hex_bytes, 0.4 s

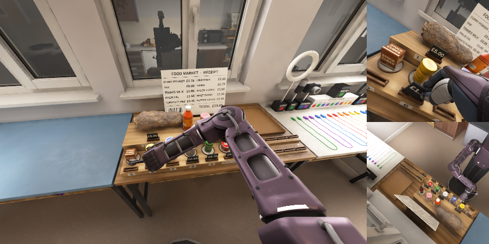R -139 526 327, -17 99 1, -1 -1 100, 0, tips 12 32 105, 21 43 106, 4 46 105, -9 36 47, -18 35 43. Base. Head -8 40. Camera 607, 0 65 76, 100 0 0

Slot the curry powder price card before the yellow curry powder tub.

8477FA86A7D068B7F2FFF800800800800800800800800800800800800800800800800800800800800
